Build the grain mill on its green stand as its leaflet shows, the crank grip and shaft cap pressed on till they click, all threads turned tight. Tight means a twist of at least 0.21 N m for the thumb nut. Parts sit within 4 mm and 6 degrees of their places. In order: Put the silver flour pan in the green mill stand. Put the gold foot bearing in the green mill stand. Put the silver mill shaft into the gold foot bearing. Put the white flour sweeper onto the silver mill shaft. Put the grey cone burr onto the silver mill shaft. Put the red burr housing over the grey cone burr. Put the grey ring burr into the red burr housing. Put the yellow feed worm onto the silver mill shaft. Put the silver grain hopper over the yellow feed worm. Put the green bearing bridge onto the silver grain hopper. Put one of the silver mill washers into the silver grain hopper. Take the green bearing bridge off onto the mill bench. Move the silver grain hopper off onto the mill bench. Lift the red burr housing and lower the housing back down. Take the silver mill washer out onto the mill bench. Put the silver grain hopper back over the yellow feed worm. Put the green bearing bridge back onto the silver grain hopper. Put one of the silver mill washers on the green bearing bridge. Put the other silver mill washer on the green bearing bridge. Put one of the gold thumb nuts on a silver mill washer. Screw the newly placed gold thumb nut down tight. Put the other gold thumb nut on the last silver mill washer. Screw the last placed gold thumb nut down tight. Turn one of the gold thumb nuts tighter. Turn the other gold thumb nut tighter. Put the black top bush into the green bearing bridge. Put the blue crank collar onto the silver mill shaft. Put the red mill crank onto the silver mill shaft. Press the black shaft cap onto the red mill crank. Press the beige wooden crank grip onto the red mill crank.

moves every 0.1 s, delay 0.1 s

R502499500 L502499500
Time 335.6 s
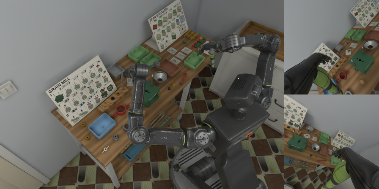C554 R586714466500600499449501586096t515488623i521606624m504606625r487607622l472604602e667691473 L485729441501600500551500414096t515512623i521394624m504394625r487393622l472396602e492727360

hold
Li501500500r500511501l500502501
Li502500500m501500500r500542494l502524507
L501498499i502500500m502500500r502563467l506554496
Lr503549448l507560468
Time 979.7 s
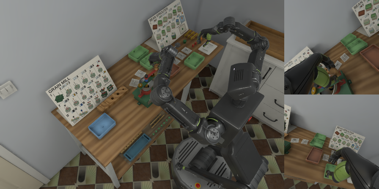C554 R597741532480596483439501579026t515526624i524567625m506567625r490540566l478539560e688734519 L519756496500600502576501435020t516472624i524436626m505438624r490457556l478458551e520711403

hold
Lt501483495i499510497m501508497
Lt500501500i500501500m500501500
Lt500502500i500498500m500498500
Lt500503500i499496500m499496500
Lt499508500i500489500m500489500r500501502l500501501
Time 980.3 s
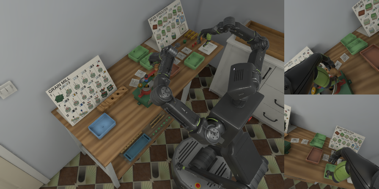C554 R597741532480596483439501579026t515526624i524567625m506567625r490540566l478539560e688734519 L519756496500600502576501435023t517475624i525435626m505437625r490457556l478458551e520711403

Lt499508499i499490499m501489500r501504504l501503503
Lt499505500i500495499m501493500r500501505l501502505
Lt499501500r500501503l501501503
Lt500499500r500499504l500500502
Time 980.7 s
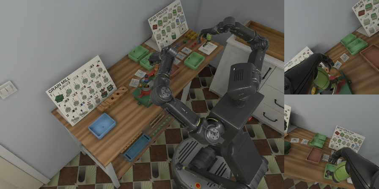C554 R597741532480596483439501579026t515526624i524567625m506567625r490540566l478539560e688734519 L519756496500600502576501435042t516482624i524424625m506426625r490460560l479461554e520711403

Lt500499500l500500502
Lr500499503
Lr500500502l501500502
hold
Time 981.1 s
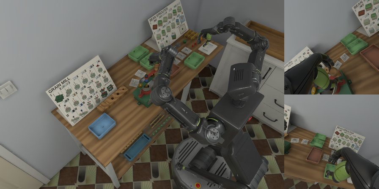C554 R597741532480596483439501579026t515526624i524567625m506567625r490540566l478539560e688734519 L519756496500600502576501435042t515482624i524425625m506425625r490459563l478461557e520711403

L500495498r500501501l500500502
L500489498r500501501
L499483494r500501501l500500501
L496481486501499499500
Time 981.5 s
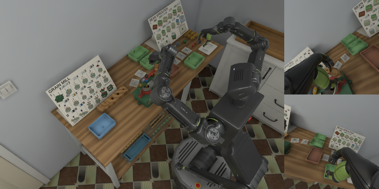C554 R597741532480596483439501579026t515526624i524567625m506567625r490540566l478539560e688734519 L519754496500600502576501435042t515482624i524425625m506425625r490459565l478461559e521711403

L492483475502498498500
L487487462503498498500e487495463
L483491452503498498500e484498453
L481493447503498497500e484503448
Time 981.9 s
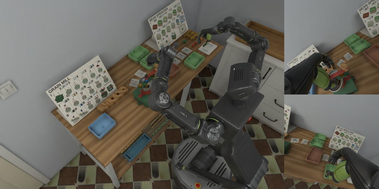C554 R597741532480596483439501579026t515526624i524567625m506567625r490540566l478539560e688734519 L515747484502600505578502437042t515482624i524425625m506425625r490460566l479461559e517708393

L482494447503498496500e486508447
L482494446503497497500e489511446
L482494447503497497500e493513447
L482494446503498497500e496517446
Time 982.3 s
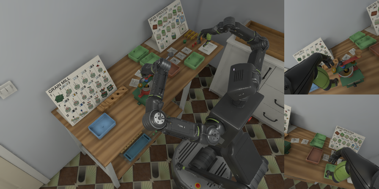C554 R597741531480596483439501579026t515526624i524567625m506567625r490540566l478539560e688734519 L508745464506599510580501440042t515482624i524425625m506425625r490460566l479461559e511711369

L481495445503498497500e499520447
L481494446504497497500e503521449
L482494447503497496500
L483495448503498496500
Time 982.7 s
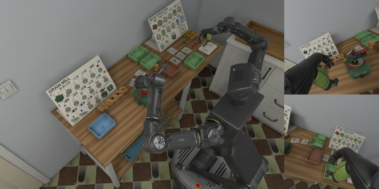C554 R597741531480596483439501579026t515526624i524567625m506567625r490540566l478539560e688734519 L499742438510598517583501444042t515482624i524425625m506425625r490460566l479461559e511720345

L485495453503498497500
L487496461502498498500
L491497474501499499500
L496498489
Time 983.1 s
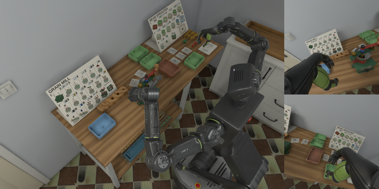C554 R597741531480596483439501579026t515526624i524567625m506567625r490540566l478539560e688734519 L492741419514597522584500446042t515482624i524425625m506425625r490460566l479461559e514730329

hold
hold
hold
hold
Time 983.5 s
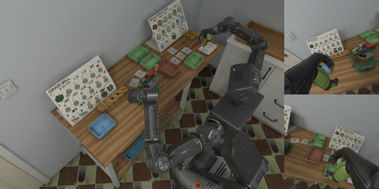C554 R597741531480596483439501579026t515526624i524567625m506567625r490540566l478539560e688734519 L492741418514597522584500446042t515482624i524425625m506425625r490460566l479461559e515731328

hold
L501499500
hold
hold
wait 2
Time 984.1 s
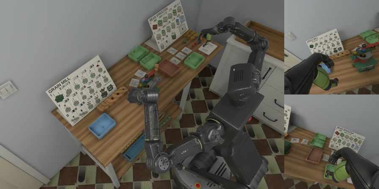C554 R597741531480596483439501579026t515526624i524567625m506567625r490540566l478539560e688734519 L492740418514597522584500446042t515482624i524425625m506425625r490460566l479461559e515731328

hold
hold
hold
hold
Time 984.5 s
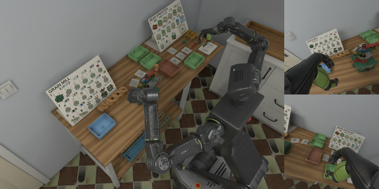C554 R597741531480596483439501579026t515526624i524567625m506567625r490540566l478539560e688734519 L492741418514597522584500446042t515482624i524425625m506425625r490460566l479461559e515731328

hold
hold
hold
hold
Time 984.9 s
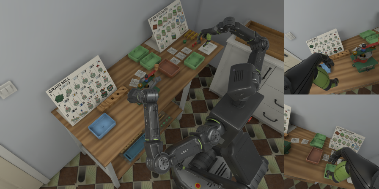C554 R597741531480596483439501579026t515526624i524567625m506567625r490540566l478539560e688734519 L492741418514597522584500446042t515482624i524425625m506425625r490460566l479461559e515731328

done
